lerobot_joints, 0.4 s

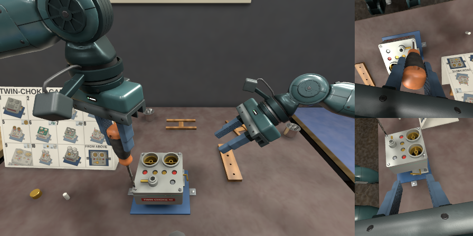R joints 95 62 -94 114 125 -55 -49, 415 -118 219, 1 72 -70, 100 0 1, 43. L joints 110 37 -80 119 114 -101 -119, 336 111 299, 1 0 -100, 40 91 1, 31. Torso joints 377. Base. Head 0 37. Camera 116 0 519, 80 0 -60, 0 -100 0
{"right_j1.pos": 95.4, "right_j2.pos": 61.5, "right_j3.pos": -94.3, "right_j4.pos": 113.9, "right_j5.pos": 124.6, "right_j6.pos": -54.7, "right_j7.pos": -48.5, "right_grip.pos": 39, "left_j1.pos": 109.8, "left_j2.pos": 37.2, "left_j3.pos": -80.4, "left_j4.pos": 118.8, "left_j5.pos": 114.3, "left_j6.pos": -100.8, "left_j7.pos": -118.6, "left_grip.pos": 28, "t1.pos": 377.3, "forward.pos": 0.0, "left.pos": 0.0, "turn_left.pos": 0.0, "pan.pos": -0.1, "tilt.pos": 37.0}

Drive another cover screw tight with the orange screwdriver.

{"right_j1.pos": 95.5, "right_j2.pos": 61.5, "right_j3.pos": -94.3, "right_j4.pos": 113.9, "right_j5.pos": 124.6, "right_j6.pos": -54.7, "right_j7.pos": -48.5, "right_grip.pos": 39, "left_j1.pos": 115.9, "left_j2.pos": 37.2, "left_j3.pos": -87.1, "left_j4.pos": 118.5, "left_j5.pos": 117.1, "left_j6.pos": -96.4, "left_j7.pos": -65.9, "left_grip.pos": 0, "t1.pos": 377.1, "forward.pos": -0.1, "left.pos": 0.2, "turn_left.pos": 0.0, "pan.pos": -0.1, "tilt.pos": 37.0}
